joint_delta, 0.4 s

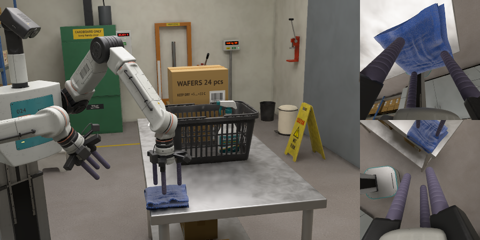R joints 96 54 92 113 89 71 -93, 574 -61 187, 12 59 -80, 74 49 47, 40. L joints 135 -5 4 89 14 -53 51, 659 177 62, 0 1 -100, 50 -86 -1, 90. Torso joints 762. Camera 1529 -862 668, -59 77 -25, 80 60 -3

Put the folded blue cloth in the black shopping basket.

L464497497479496518495500
